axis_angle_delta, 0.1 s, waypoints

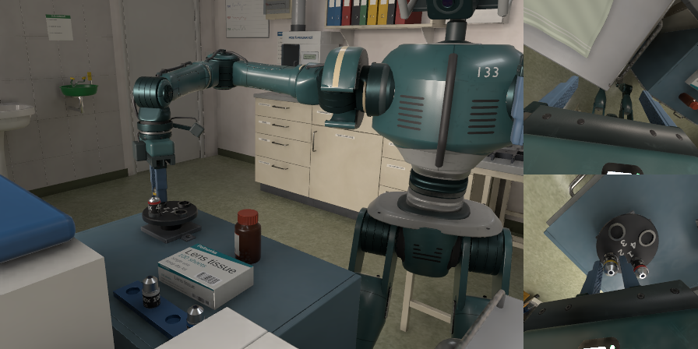R 320 -535 74, 1 0 -100, 66 75 1, 31. L 484 133 284, 0 0 -100, 0 -100 0, 110. Base. Camera 1029 -10 381, -88 -36 -30, -38 92 0

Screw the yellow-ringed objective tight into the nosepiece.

right position: 0.0 0.0 -0.1; rotation: -0.04 0.16 0.99 2.3
left position: 0.0 0.0 0.0
base: 0.0 0.0 0.0
